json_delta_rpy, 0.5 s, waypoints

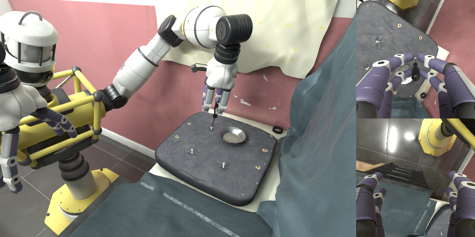R 478 -83 218, 0 0 -100, -58 81 0, 202, tips 29 -117 235, 29 116 235, -29 116 235, -29 -116 235. L 640 558 225, -24 11 -96, -67 70 24, 11, tips 29 19 235, 29 -18 235, -29 -22 235, -29 24 235. Camera 1106 -32 672, -62 53 -58, 65 76 0

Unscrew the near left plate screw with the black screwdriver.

{"right": {"position": {"x": 0.4, "y": 0.3, "z": -0.2}, "index": {"index_x": 0.0, "index_y": -0.1, "index_z": 0.0}, "middle": {"middle_x": 0.0, "middle_y": -0.1, "middle_z": 0.0}, "ring": {"ring_x": 0.0, "ring_y": 0.1, "ring_z": 0.0}}, "left": {"position": {"x": 2.5, "y": -2.1, "z": -4.8}, "rotation": {"roll": 1.2, "pitch": -0.6, "yaw": 7.6}, "thumb": {"thumb_x": 0.0, "thumb_y": 0.4, "thumb_z": -0.5}, "index": {"index_x": 0.0, "index_y": -0.2, "index_z": 0.1}, "middle": {"middle_x": 0.0, "middle_y": 47.8, "middle_z": -25.7}, "ring": {"ring_x": 0.0, "ring_y": -49.7, "ring_z": -26.2}}}
